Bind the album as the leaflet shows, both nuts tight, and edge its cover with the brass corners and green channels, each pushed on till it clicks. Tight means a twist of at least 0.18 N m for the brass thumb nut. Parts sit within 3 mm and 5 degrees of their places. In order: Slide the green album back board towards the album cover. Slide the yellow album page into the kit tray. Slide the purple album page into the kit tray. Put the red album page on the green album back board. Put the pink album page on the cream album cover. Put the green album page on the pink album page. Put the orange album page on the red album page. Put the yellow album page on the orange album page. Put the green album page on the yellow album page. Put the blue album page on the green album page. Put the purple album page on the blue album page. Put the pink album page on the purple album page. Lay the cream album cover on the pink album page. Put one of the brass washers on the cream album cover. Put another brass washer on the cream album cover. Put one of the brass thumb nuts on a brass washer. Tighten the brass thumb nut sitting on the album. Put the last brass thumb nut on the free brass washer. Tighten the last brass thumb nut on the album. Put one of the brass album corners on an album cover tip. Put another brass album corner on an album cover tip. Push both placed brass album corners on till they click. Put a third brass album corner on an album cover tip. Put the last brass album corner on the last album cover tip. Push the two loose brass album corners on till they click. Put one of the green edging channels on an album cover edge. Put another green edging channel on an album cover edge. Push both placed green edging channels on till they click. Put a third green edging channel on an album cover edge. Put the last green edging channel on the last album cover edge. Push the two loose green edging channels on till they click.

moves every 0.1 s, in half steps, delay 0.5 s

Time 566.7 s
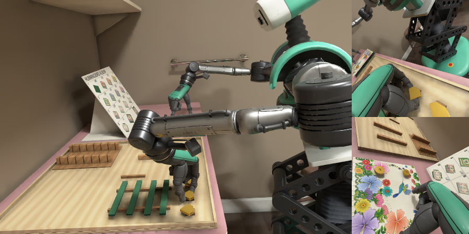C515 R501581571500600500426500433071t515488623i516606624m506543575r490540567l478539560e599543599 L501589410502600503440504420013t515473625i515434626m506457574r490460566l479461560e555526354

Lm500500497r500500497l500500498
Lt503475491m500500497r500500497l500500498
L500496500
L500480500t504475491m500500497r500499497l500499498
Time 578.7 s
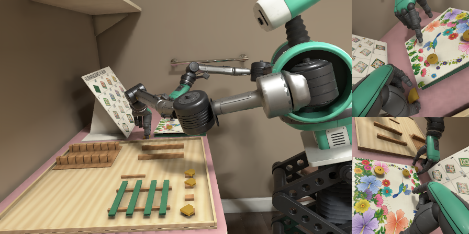C515 R501581571500600500426500433071t515488623i516606624m506543575r490540567l478539560e599543599 L467591535499600504497504400023t515480625i515427626m506457574r490460566l478461560e510546439

Li500506500
Lt500493500i500506500
Lt500493499i500506500
Lt500493499i501506500
Lt500496499i500504499
Lt500492498i501508497m500500498r500500498l500499498
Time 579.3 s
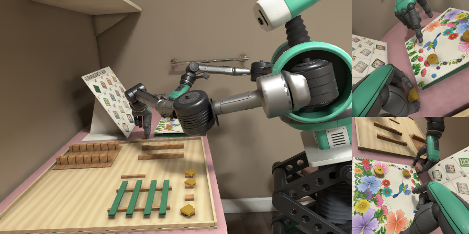C515 R501581571500600500426500433071t515488623i516606624m506543575r490540567l478539560e599543599 L467591535499600504497504400017t515476625i515432626m507457574r490460566l478461560e510546439

Lt501491498m500500497r500500497l501500497
Lt501490498i502508498m500500497l501499497
Li501506499m500500497r500500497l501499497
Lm500500497r500500497
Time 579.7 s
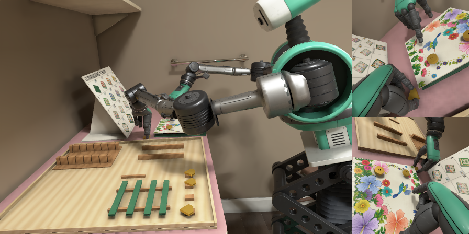C515 R501581571500600500426500433071t515488623i516606624m506543575r490540567l478539560e599543599 L467591535499600504497504400011t515472625i515437626m507457574r490460566l478461560e510546439

hold
Lm500500497r500500497l500500498
L502502501
L502496501m500500497r500499498l500500498
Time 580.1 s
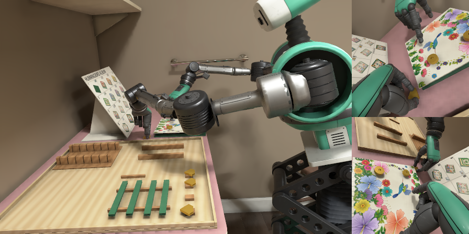C515 R501581571500600500426500433071t515488623i516606624m506543575r490540567l478539560e599543599 L467591535499600504497504400006t515470624i516440625m507456571r490460563l479460556e510546439

L500490500
L500486500
L500482500m500499499r499499499l500499499
L503482499
L503482499t500496499i500503499
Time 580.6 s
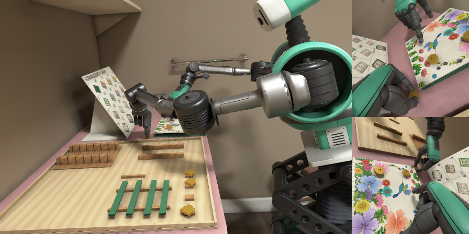C515 R501581571500600500426500433071t515488623i516606624m506543575r490540567l478539560e599543599 L467591536499600504497504400004t515468624i516441625m507456567r490460559l479460554e510546439

L500484500r500499499
L500488500t499500502i499499502m499501510r500502508l501502507
hold
L500496500t500499501i500500501
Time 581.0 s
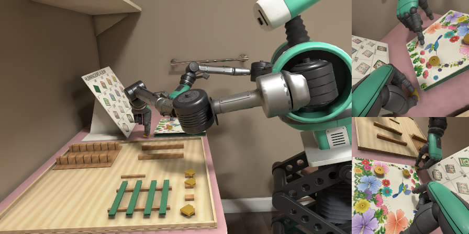C515 R500581571500600500426500433071t515488623i516606624m506543575r490540567l478539560e599543599 L467588536499600504497504400000t516463623i517446624m507456565r490458558l479459553e509544439

L500498500t500495500i501504500m500500502l500500502
Li501506499
Lt499505502i499495502
Lt500522503i498472503
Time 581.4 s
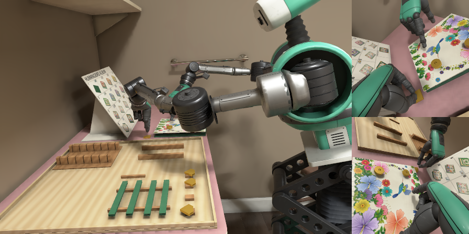C515 R500581571500600500426500433071t515488623i516606624m506543575r490540567l478539560e599543599 L467585536500600504497504400000t515462624i516446625m506456570r490460562l479460556e509543439

Lt500533502i497458501
Lt501537499i500460497
Lt501531496
Lt500522495i501485496
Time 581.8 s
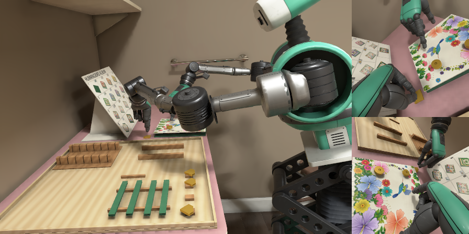C515 R500581571500600500426500433071t515488623i516606624m506543575r490540567l478539560e599543599 L467585536500600504497504400000t515460625i517448626m506456574r490460566l479461559e509543439

hold
hold
Lt500502500
hold
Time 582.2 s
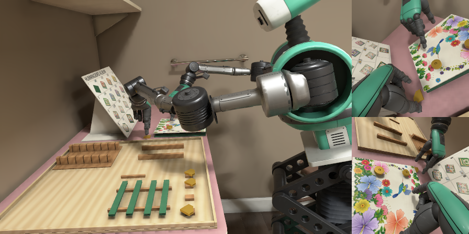C515 R500581571500600500426500433071t515488623i516606624m506543575r490540567l478539560e599543599 L467585536500600504497504400050t515495627i515405627m506457574r490460566l479461559e509543439

hold
hold
hold
hold
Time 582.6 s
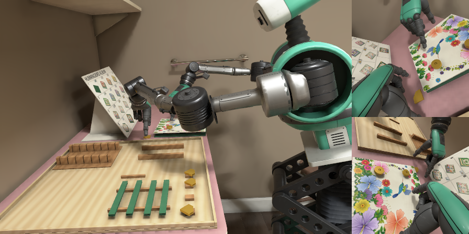C515 R500581571500600500426500433071t515488623i516606624m506543575r490540567l478539560e599543599 L467585536500600504497504400072t515512623i515394624m506457574r490460566l479461559e509543439

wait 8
L497502503496502499500t500492502i500510502
L496502507492504500500t500486501i500515501
Lt500485500i500516497
Lt500489496i500513490
Lt500491491i501512483
Lt500488484i501511487
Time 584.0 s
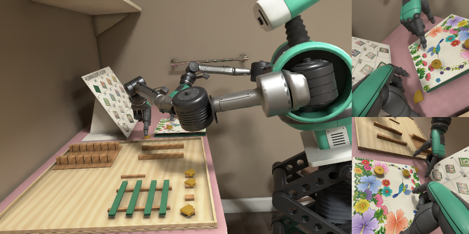C515 R500581571500600500426500433071t515488623i516606624m506543575r490540567l478539560e599543599 L467585536500600504497504400071t515512623i515395624m506457574r490460566l479461559e509543440

L500500500t500491486i501508492
Lt500491490i500503498
Lt500496497i500502500
Lt501496499i500501500
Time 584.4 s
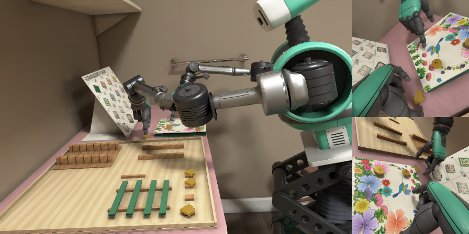C515 R501581571500600500426500433071t515488623i516606624m506543575r490540567l478539560e599543599 L467585536500600500495500400043t516495622i515416618m506457574r490460566l479461559e510542443

Lt500499500i500502500
Li500501500
Li500502500
Lt500499500i500499500
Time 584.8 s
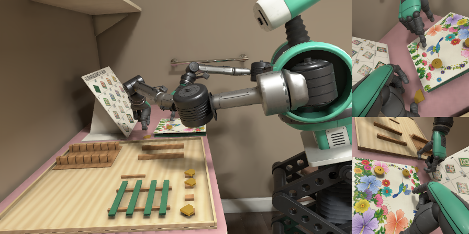C515 R500581571500600500426500433071t515488623i516606624m506543575r490540567l478539560e599543599 L467585536500600500495500400026t516482607i516426607m506457574r490460566l479461559e510542443

Li500499500
L500508500
L500524500
L500540500
L500544500
L502536501
L502522501
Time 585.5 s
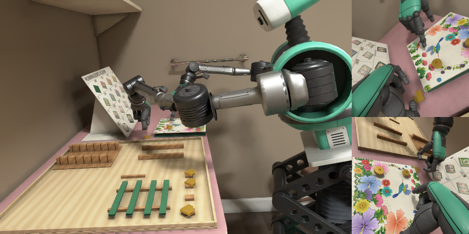C515 R500581571500600500426500433071t515488623i516606624m506543575r490540567l478539560e599543599 L467585536500600500495500400023t516480607i516427608m506457574r490460566l479461559e510542443

L500512500
hold
L500500500
hold
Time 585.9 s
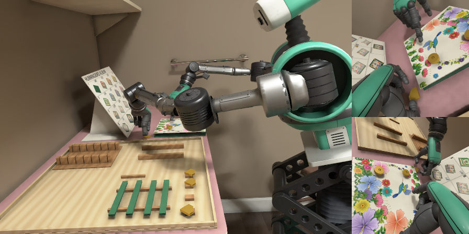C515 R500581571500600500426500433071t515488623i516606624m506543575r490540567l478539560e599543599 L467594536500600500495500400023t516479607i517426608m506457574r490460566l479461559e511546443

hold
hold
L500500500
L500502500
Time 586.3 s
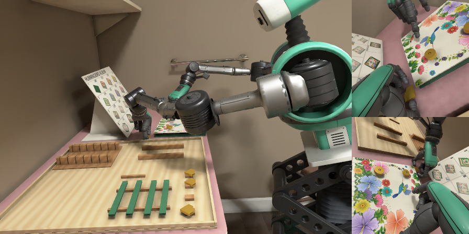C515 R500581571500600500426500433071t515488623i516606624m506543575r490540567l478539560e599543599 L467596537500600500495500400023t516479607i517426608m506457574r490460566l479461559e511547444

hold
L501502498
Lt501500500
hold
Lt501501500
L500502500
hold
hold
Lt500495500i500505500
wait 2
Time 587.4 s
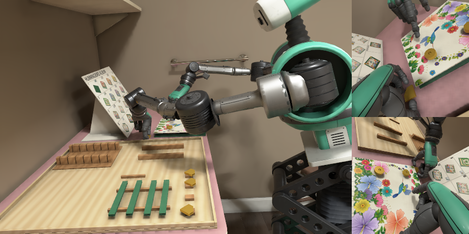C515 R501581571500600500426500433071t515488623i516606624m506543575r490540567l478539560e599543599 L467596537500600501495501400023t517480606i517426607m506457574r490460566l479461559e511547444

Li500504500
Li500504500
Lt501498500i501504500
Lt501497500i501504500
Lt501496500i500502500
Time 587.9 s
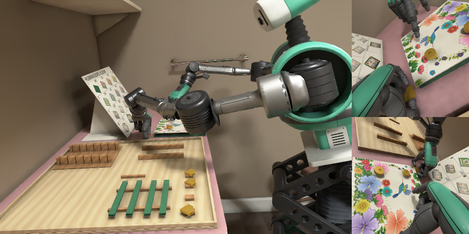C515 R501581571500600500426500433071t515488623i516606624m506543575r490540567l478539560e599543599 L467596537500600500495500400017t517476606i517431607m506457574r490460566l479461559e511547444

Lt500499500i500501500
Lt500498499i500503499m500500497r500499498l500500498
Lt500497499r500500497l501500497
Lt500496499i500505499m500500497
Li501505499m500500497r500500497l501499497
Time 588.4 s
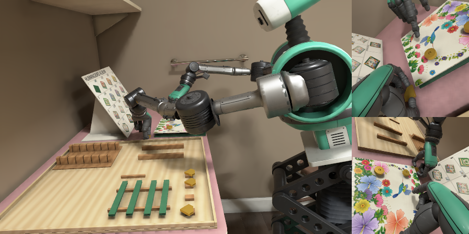C515 R501581571500600500426500433071t515488623i516606624m506543575r490540567l478539560e599543599 L467596537500600500495500400013t517473606i518435607m506457574r490460566l479461559e511547444

Lm500500497r500500497
Lm500500497l500500498
L500500500m500500497r500499497l500500498
L502492501
L502484501m500500497r500499497l500499498
L500480500
